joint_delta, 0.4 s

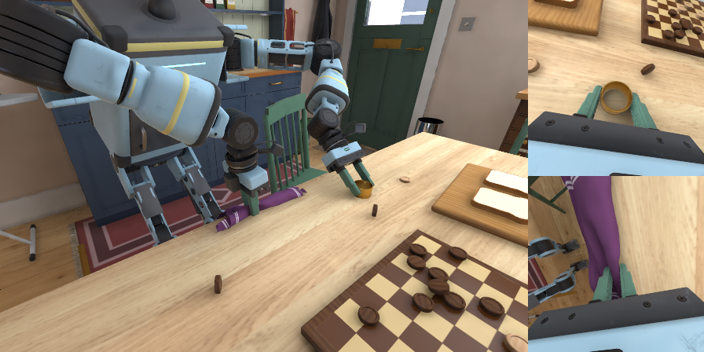R joints 132 15 -122 99 -82 52 -5, 484 -28 15, 2 15 -99, 99 -13 0, 15. L joints 121 47 -120 106 -159 44 -89, 630 240 21, 76 -10 -65, -14 -99 -1, 50. Torso joints 361. Base. Camera 882 -373 388, -63 61 -48, 70 71 -1

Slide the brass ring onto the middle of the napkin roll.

R504502503503503504500493 L500499499499501500499490 B500500500
